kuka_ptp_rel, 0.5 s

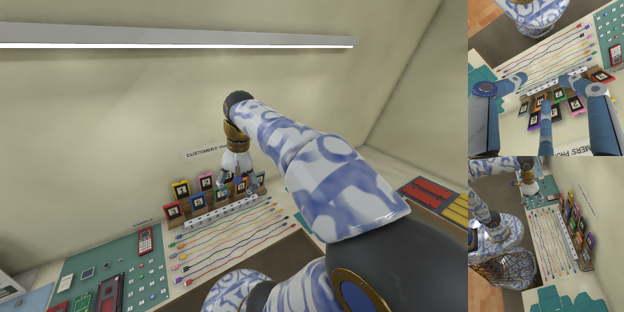R joints -13 -16 -18 105 -3 90 -37, 327 -47 410, 0 3 -100, 84 54 1, 52, tips 0 -41 147, 27 15 147, -27 15 147. Torso joints 551. Base. Head -26 35. Camera 20 112 773, 74 -36 -57, -44 -90 0

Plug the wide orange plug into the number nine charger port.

PTP_REL {A1 0.46, A2 7.61, A3 10.94, A4 -7.79, A5 4.04, A6 0.45, A7 42.60}
GRIP(9.7)
SET_thumb({thumb_x 0.0, thumb_y 14.1, thumb_z -2.6})
SET_index({index_x -12.0, index_y -7.1, index_z -5.0})
SET_middle({middle_x 12.0, middle_y -7.1, middle_z -5.0})
